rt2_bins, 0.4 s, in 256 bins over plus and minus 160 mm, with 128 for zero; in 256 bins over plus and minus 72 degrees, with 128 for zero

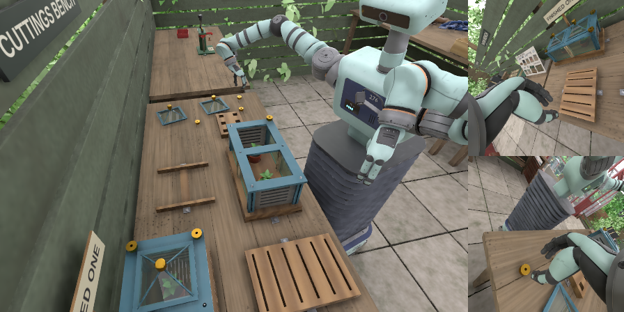R 287 -604 79, 0 0 -100, -28 96 0, 36, tips 13 15 105, 20 64 105, 5 64 105. L 429 258 293, 0 0 -100, -82 -57 0, 17, tips 13 -24 105, 20 -54 105, 5 -54 105. Base. Camera 846 443 690, -32 -65 -69, -89 45 -1

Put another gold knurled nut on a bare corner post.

0 127 127 118 129 128 127 143 128 128 128 128 128 128 128 128 128 128 128 128 128 128 128 201 128 128 128 128 128 128 128 128 128 128 128 128
